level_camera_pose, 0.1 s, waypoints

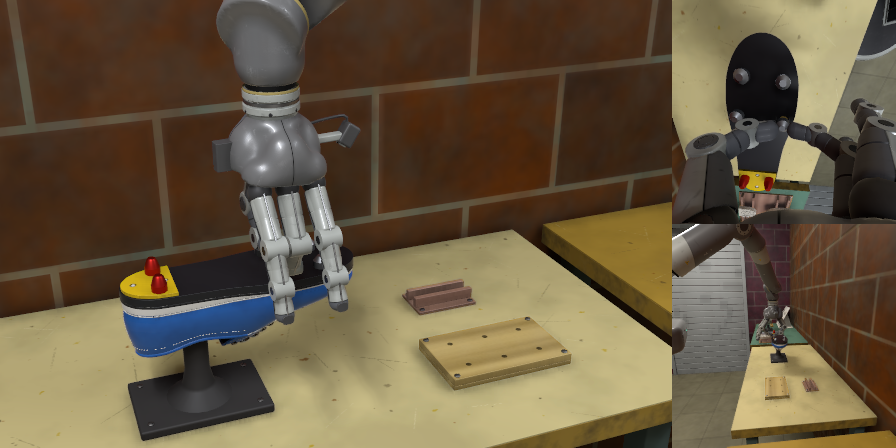R -70 441 883, 0 100 0, 43 0 -90, 10, tips 0 -19 158, 30 96 176, 0 14 160, -30 95 176. Base. Camera 626, 0 41 91, 100 1 0
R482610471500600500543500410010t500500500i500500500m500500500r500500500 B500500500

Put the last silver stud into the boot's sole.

R482611471500600500543500410000t500507496m500489494r500501500
